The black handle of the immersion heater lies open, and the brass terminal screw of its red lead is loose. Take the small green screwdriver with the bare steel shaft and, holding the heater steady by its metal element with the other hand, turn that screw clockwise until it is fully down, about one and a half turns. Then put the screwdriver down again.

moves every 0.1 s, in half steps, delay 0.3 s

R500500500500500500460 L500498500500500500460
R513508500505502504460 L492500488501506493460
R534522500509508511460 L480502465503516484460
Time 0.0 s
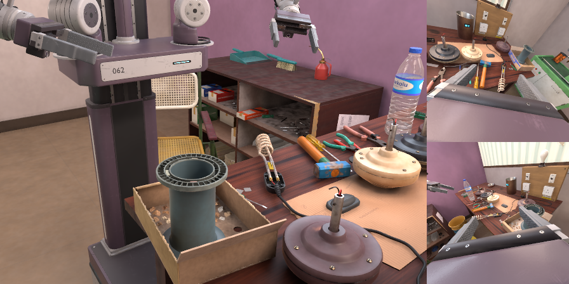C524 R445537442595531497499493400110e392466480 L563548532498544410401485495110e526468583

R555534500513512519460 L472504450504524477460
R567542499516512524468 L473504445505526476462
R574546500516512527500 L473504445505526476500
R577548500513512527500 L470504445505526476500
R578550501511514528500 L469502447504526474500
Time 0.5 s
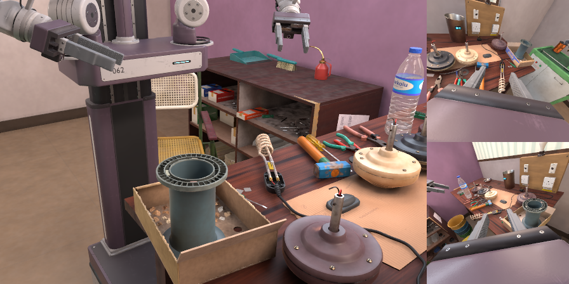C524 R453542441592540494494500400038e397464481 L559548525492547412400497507050e525467580

R578550501508514528500 L469502447504526474500
R577548500506514526500 L472502447504526474500
R578546498506516524500 L472504447505526476500
R578546498506518524500 L471504448505526476500
R578546498503520524500 L471502448504526474500
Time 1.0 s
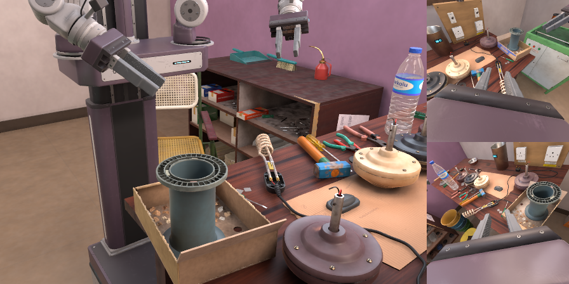C524 R472554441580560491483508402038e412462484 L552549511484553417406517529036e522464570

R578546498500522521500 L471502448504526474500
R578546498500524518500 L471502448504526474500
R575546496500526516500 L473502448504526474500
R570546492498528514500 L473502448504526474500
R557546489497530513500 L471504448505526476500
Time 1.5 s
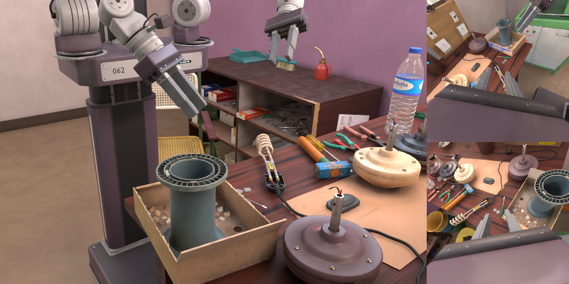C524 R495569441561577482464507407038e428465485 L544551496478562425423537553036e518463562

R544544483498530511500 L471504448505526476500
R530538481498528509500 L471502448504526474500
R520530483499522507500 L472502447504526474500
R510518488497514503500 L474502451502524476500
L475502455503522479500
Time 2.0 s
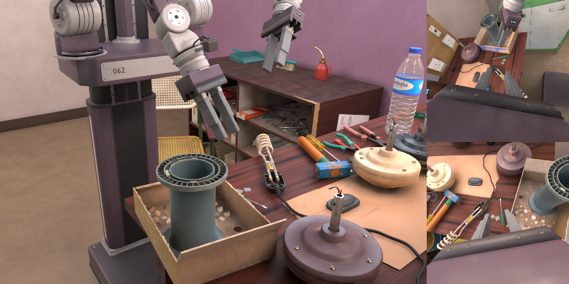C524 R510582438545583468441500419038e446475486 L538553482476571433448549571036e514462554

R500498497498502499500 L482500469503516484500
L490498487
hold
hold
L499498502
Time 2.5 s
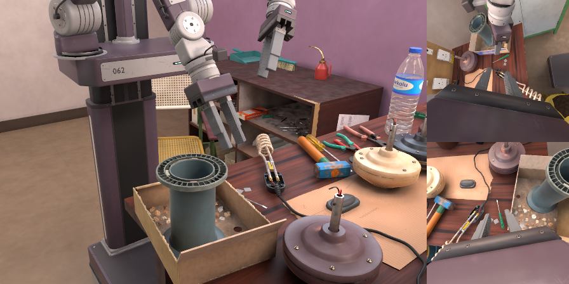C524 R513585435540584463434498425038e451480486 L532553470477577440472553580036e510463547

hold
R496500502
hold
hold
hold
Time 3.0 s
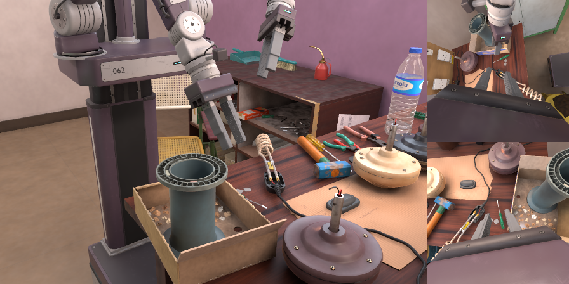C524 R513585435540584463434498425038e451480486 L532553470477577440472554580036e510463547

hold
R496498502 L497498503
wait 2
R499502502500500500479 L496498502
R511524491
R524548478
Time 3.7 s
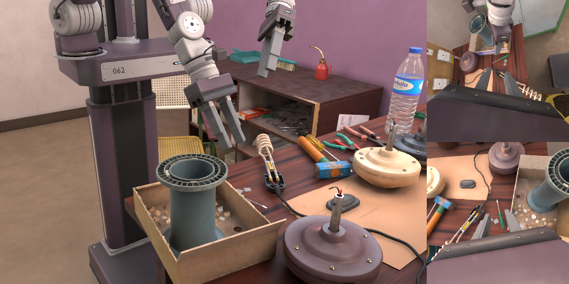C524 R512585436540584463434498425038e451480486 L532553471477577440472554580036e510463547

R533564471
R536568468501500498500
R535570469
R529572472
R524564478
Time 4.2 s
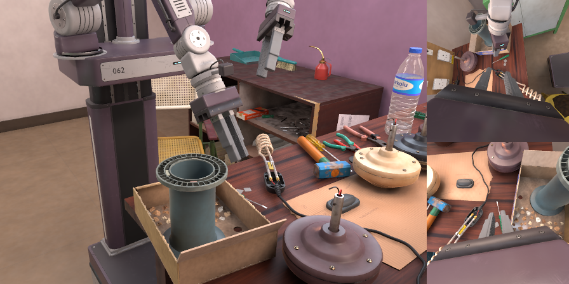C524 R517594432540584463434498425017e456488482 L532553471477577440472554580036e510463547

R518550482
R510528488
hold
hold
hold
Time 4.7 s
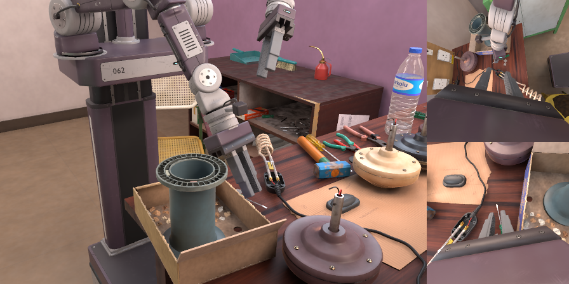C524 R524612426540584463434499425017e462507477 L532553471477577440472554580036e510463547

hold
hold
hold
R499498502
hold
R499498502
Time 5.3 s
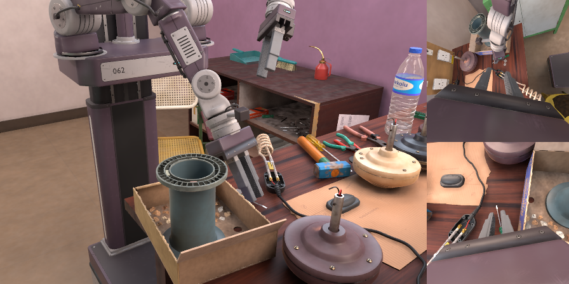C524 R524613425540584463434499425017e462509477 L532553471477577440472554580036e510463547

hold
hold
hold
R497500500
R497506500
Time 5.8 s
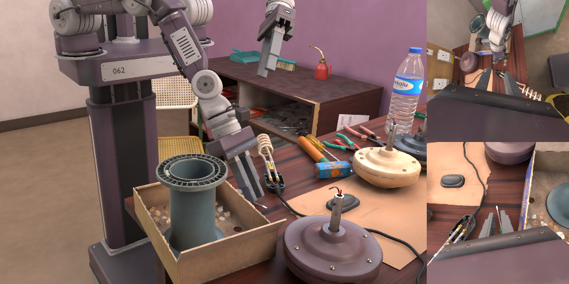C524 R525613425540584464434499425017e462509477 L532553471477577440472554580036e510463547

R497510500500498500500
R500510500
R500508500
R500508500
R497498503
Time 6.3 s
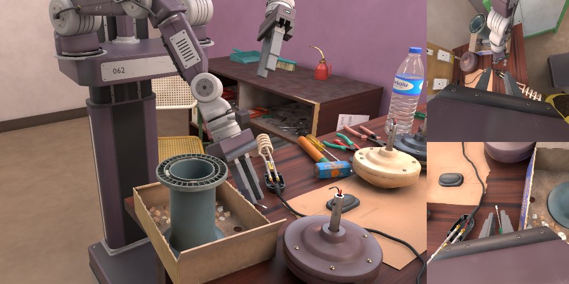C524 R525614425540584464435499424017e462511476 L532553471477577440472554580036e510463547

hold
R499498502
hold
hold
hold
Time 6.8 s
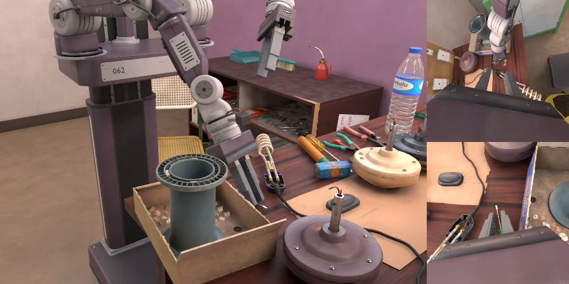C524 R525615425540584464435499424017e462512476 L532553471477577440472554580036e510463547

R497498500500500500483
hold
hold
hold
hold
R496476505512522486500
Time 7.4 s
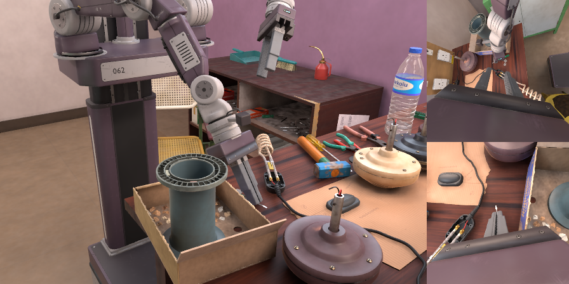C524 R525615424540584464435499424002e462512476 L532553471477577440472554580036e510463547

R495446509526552470500
R493430518538568459500
R492430528542570457500
R493434539545568457500 L488504508
R497440550551566457500 L472514521
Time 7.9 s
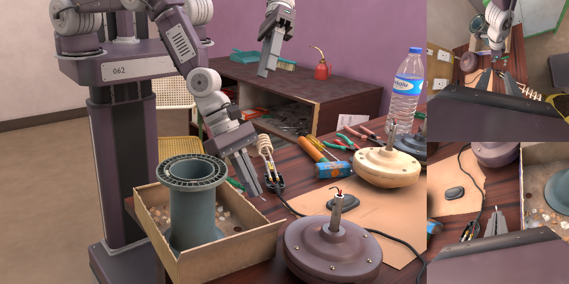C524 R525608425544583464420518442002e461507476 L532553471477577440472554580036e510463547

R499444557552564458500 L458526527
R497446561555564460500 L455534527
R499446562555562460500 L472534502
R499446562558560460500 L500526457
R499448560560558462500 L518520431
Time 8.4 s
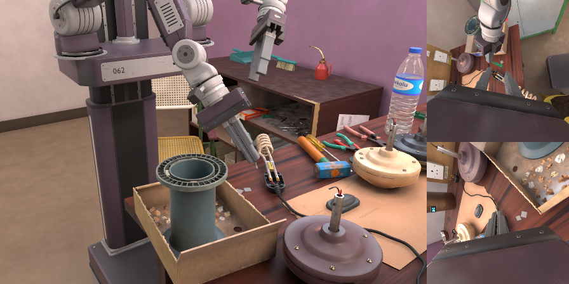C524 R524592435555578468421560512002e456490481 L526557475477577440472554579036e508461548

R500450555557554465500 L522516432
R500462543543538474500 L515508452498498499500
R499480526522518487500
R498494511507504495500 L500496497
hold
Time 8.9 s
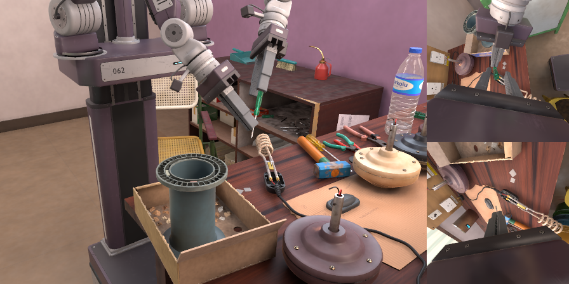C524 R524578450565571474467557575002e450478488 L527564463477577441472553580036e512467540

hold
hold
hold
hold
L498498499
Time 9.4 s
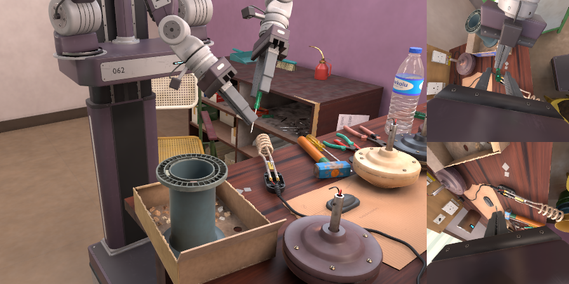C524 R524577452567571476472554579002e449476489 L528564462478577440472554579036e512468538

hold
L499498502
hold
R497498500
L497498500500500500464
hold
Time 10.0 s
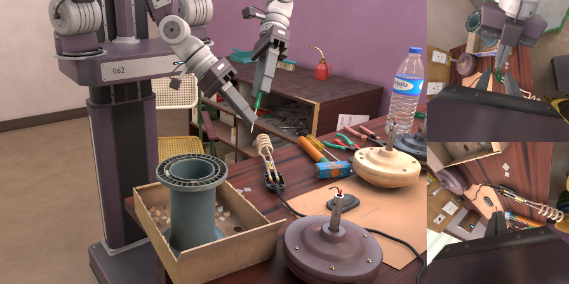C524 R524577452567571476472554579002e449476489 L528564461478577440472554579036e512468538

hold
R499498502
hold
hold
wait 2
R497498503500500500540
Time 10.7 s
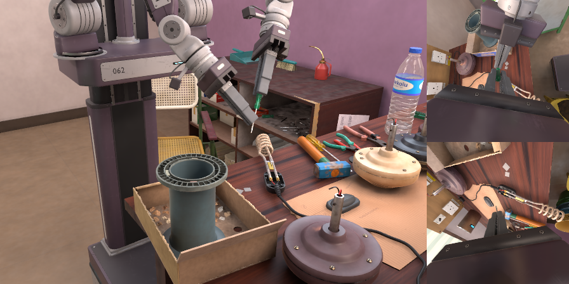C524 R524577451567571476472554579002e449476489 L528564461478577440472554579012e512468538

R497498503500500500540
R499498502500500500540
R499498502500498500540
R499498502500500500540
R497498500500500500536
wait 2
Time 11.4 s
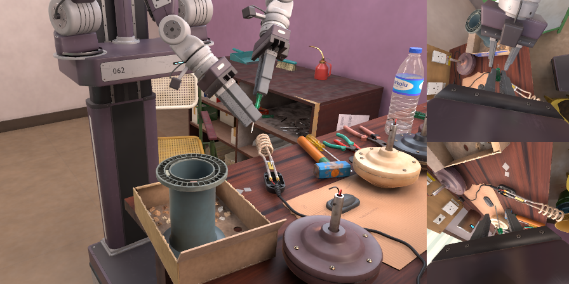C524 R524577452567571476472554579042e449476489 L528564461478577440472554579012e512468538

R488488505497494500500 L501502496506494500500
R470468514496482499500 L507510482516484500500
R457454526493470499500 L511514472524476500500
R452454535491460498500 L510514467527472499500
R464478551490452499500 L513514466527470499500
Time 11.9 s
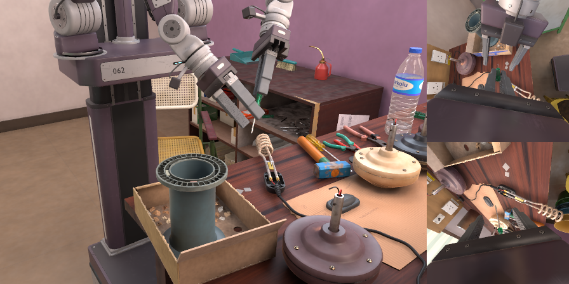C524 R524576452567571477470554579078e448475489 L528564461479578441470553580012e512468538

R488516572490442499500 L515514468527470499500
R513550583490440499500 L515516471525470498500
R529570580490446499500 L515518473525470498500
R535578575490452499500 L513520479527470499500
R537580574490452499500 L510522485527470499500
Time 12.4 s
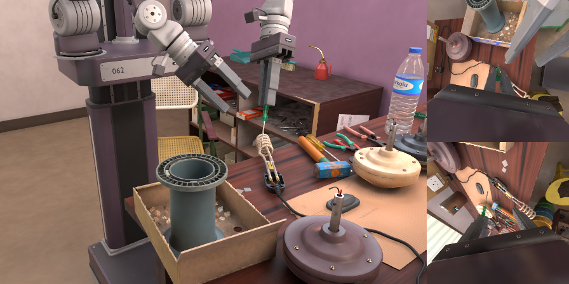C524 R515570463572569497445560558078e440469488 L531568453490590457451533581012e510474528

R537580574491454498500 L506526490524472500500
R534578571491456498500 L504530493524472500500
R532572564491460498500 L503532497526472501500
R527562555491466498500 L502532501524474500500
R517542538494476498500 L499524504517482499500
